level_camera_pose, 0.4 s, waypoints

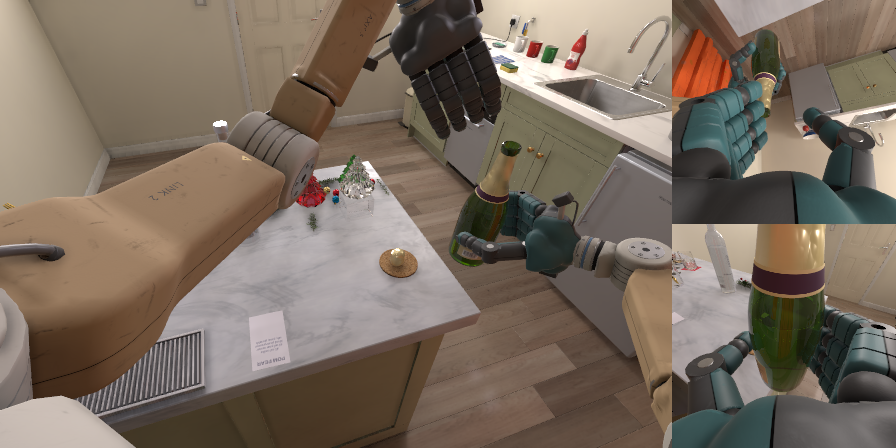R 316 484 545, -68 26 68, 69 -6 72, 82, tips 0 -55 180, 43 52 184, 14 52 184, -14 52 184, -43 52 184. L 216 226 584, 53 84 8, 0 -9 100, 57, tips 0 43 180, 43 -40 183, 14 -40 183, -14 -40 183, -43 -40 183. Camera 655, 0 66 75, 100 0 0
R579621386432526568569494572082t500500500i500500500m500500500r500500500l500500500 L554557396553584508500491600057t500500500i500500500m500500500r500500500l500500500

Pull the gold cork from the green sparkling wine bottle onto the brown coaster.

R579620386432526568569494572067t500529495i500487499m500486499r500487499l500487499 L573556387553585501505496600057
